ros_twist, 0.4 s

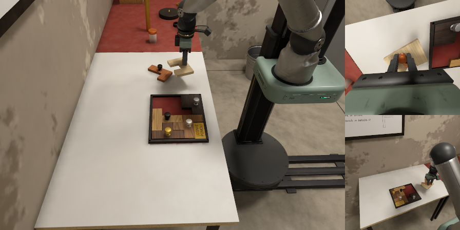R -69 -439 110, 0 1 -100, 99 -11 -1, 23. Camera 866 -541 719, -70 4 -71, 4 100 1

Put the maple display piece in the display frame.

twist: {linear: {x: 0.197, y: -0.114, z: -0.001}, angular: {x: 0.00, y: -0.01, z: 1.68}}
gripper: {position: 0.012}
